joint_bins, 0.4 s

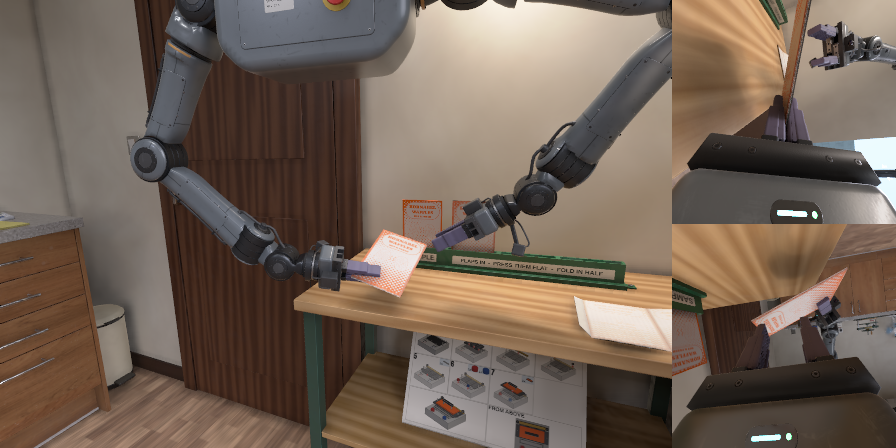R joints -16 78 -56 115 -9 22 11, 158 -212 946, 12 85 -52, -99 13 -2, 44. L joints -3 33 -86 87 8 28 -112, 91 -73 882, 18 -97 -13, -41 -20 89, 7. Torso joints 604. Base. Camera -692 -223 1164, 94 28 -21, 28 -96 -3

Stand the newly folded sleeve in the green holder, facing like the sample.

147 112 136 88 97 198 160 120 171 141 117 154 88 92 111 0 128 128 128 128
